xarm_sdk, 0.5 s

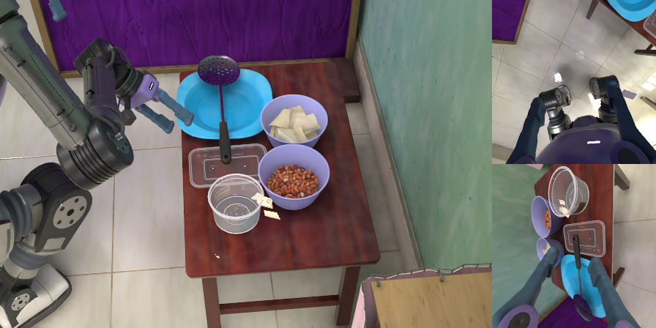R 341 -367 155, 37 -57 -73, -22 71 -66, 52. L 307 -27 314, 0 0 -100, 0 -100 0, 100. Camera -345 -1166 1271, 48 42 -77, 65 -76 -2
right.set_servo_cartesian([341.4, -367.0, 154.7, -137.8, 7.8, -155.8])
right.set_gripper_position(439)
left.set_servo_cartesian([307.0, -26.9, 314.1, 180.0, 0.0, 0.0])
left.set_gripper_position(850)

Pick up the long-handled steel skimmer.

right.set_servo_cartesian([364.5, -377.5, 107.7, -119.3, 5.7, -144.8])
right.set_gripper_position(330)
